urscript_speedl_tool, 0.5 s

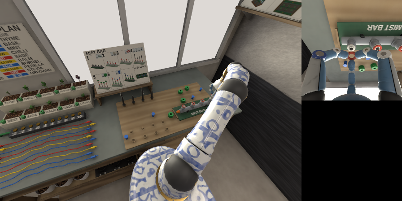R 462 635 609, -5 99 12, -98 -7 18, 19, tips 0 -18 132, 16 8 132, -15 8 132. Base. Camera 1514, 0 75 66, 100 0 0

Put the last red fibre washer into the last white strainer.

speedl(in_tool([0.005, -0.006, 0.037, 0.00, 0.00, 0.00]), a=5)
rq_move(228)
set_thumb([0.000, 0.000, 0.000])
set_index([0.000, 0.000, 0.000])
set_middle([0.000, 0.000, 0.000])
set_base([0.000, 0.000, 0.000])
